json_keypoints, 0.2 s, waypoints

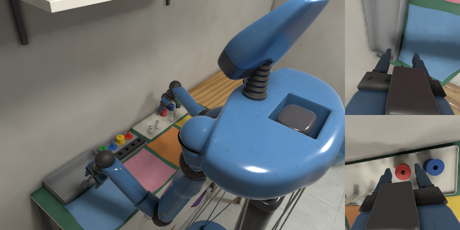R 710 -412 53, 37 0 -93, 0 -100 0, 64. L 522 311 134, 45 0 -89, -89 0 -45, 60. Base. Camera -190 759 1113, 46 -66 -60, -79 -61 7
{"right": {"points": [665.1, -411.8, 164.3, 709.6, -370.0, 52.7, 709.8, -454.4, 53.1]}, "left": {"points": [468.1, 311.4, 241.1, 486.2, 311.5, 115.9, 557.8, 311.2, 151.9]}, "base": [0.0, 0.0, 0.000]}

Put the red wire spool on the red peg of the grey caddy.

{"right": {"points": [666.2, -411.7, 144.3, 711.1, -369.9, 32.9, 711.6, -454.3, 33.3]}, "left": {"points": [468.0, 311.5, 241.1, 486.1, 311.6, 115.9, 557.6, 311.4, 151.9]}, "base": [-0.1, 0.4, 0.000]}
